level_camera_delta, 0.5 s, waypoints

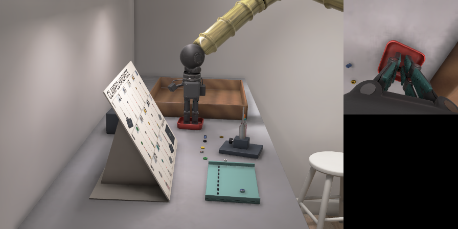R 76 472 1563, 0 100 0, 3 0 100, 12. Camera 497, 0 28 96, 100 -2 0

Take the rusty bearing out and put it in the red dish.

R500500500500500500510
